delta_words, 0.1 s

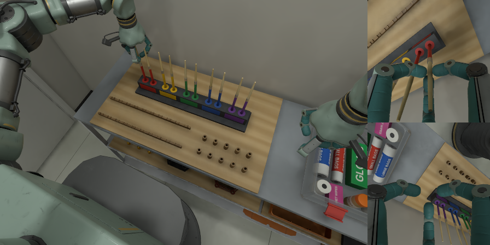R 295 474 187, 0 100 0, -94 0 33, 29, tips 0 -23 132, 20 11 132, -19 11 132. L -194 565 583, 1 100 -1, -87 1 49, 10, tips 0 15 132, 10 -6 131, -10 -6 131. Base. Camera 1565, -3 89 46, 100 4 0

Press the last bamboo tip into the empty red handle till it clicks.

R near 1 tipaway 0 close 1t500500500i500500500m500500500 L left 7 up 75 near 4 open 17t500507500i509495501m491495501 B500500500
